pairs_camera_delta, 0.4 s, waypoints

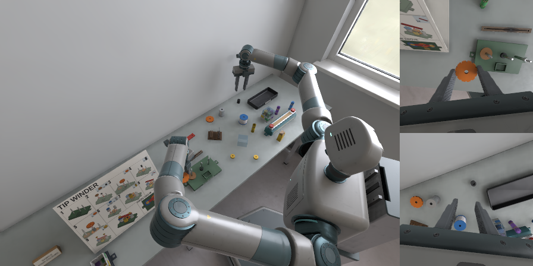R 272 -300 1416, 1 64 77, 98 -15 12, 46. L -81 212 1022, 1 64 77, 60 -62 51, 56. Base. Camera 1077, -1 -63 -77

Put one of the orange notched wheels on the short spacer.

R: position x=+0 y=+0 z=+0 | L: position x=+82 y=-77 z=+76 rotation rx=-0.1 ry=-15.2 rz=-18.3 grip=-5 | base forward=+0 left=+0 turn_left=+0.0
